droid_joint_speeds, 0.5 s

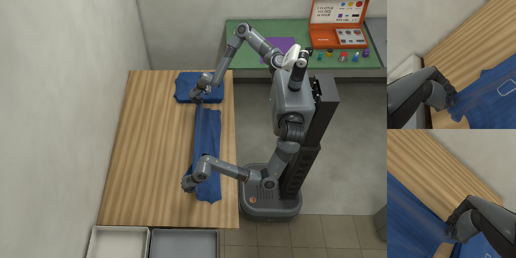R joints 88 75 -123 112 54 -33 76, 547 -271 121, -24 0 -97, 97 3 -24, 2, tips 16 31 124, 24 49 125, 6 50 125, -13 48 121. L joints 11 24 -2 102 20 -85 11, 562 335 124, -18 -1 -98, -98 -3 18, 0, tips 15 -37 124, 24 -52 125, 6 -52 125, -13 -48 121. Torso joints 745. Base. Camera 443 1104 1758, 6 -58 -81, -100 -4 -5

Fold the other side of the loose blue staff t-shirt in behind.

[-0.10, -0.29, 0.03, -0.38, 0.27, 0.11, -0.17, 1.00, 0.000, 0.000, 0.000, 0.000, 0.000, 0.000, 0.000, 0.000, 0.000, 0.000, 0.000, 0.000, 0.24, 0.00, -0.08, -0.46, 0.04, 0.11, -0.04, 1.00, 0.000, 0.000, 0.000, 0.000, 0.000, 0.000, 0.000, 0.000, 0.000, 0.000, 0.000, 0.000, 0.000, 0.000, 0.000, 0.000]
